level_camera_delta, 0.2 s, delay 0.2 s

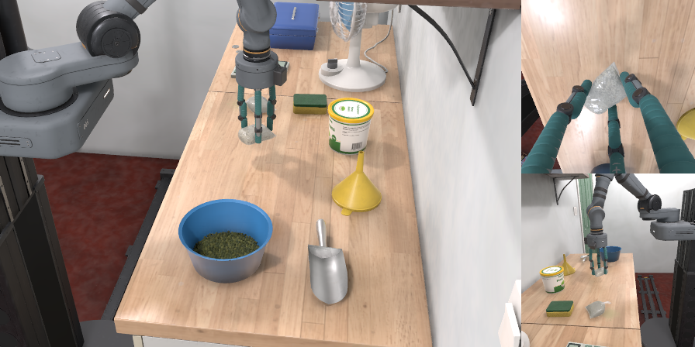R -7 806 1316, 1 100 0, 84 -1 55, 57. Camera 881, 0 58 81, 100 0 0

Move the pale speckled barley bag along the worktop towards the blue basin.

R458499434500537501499
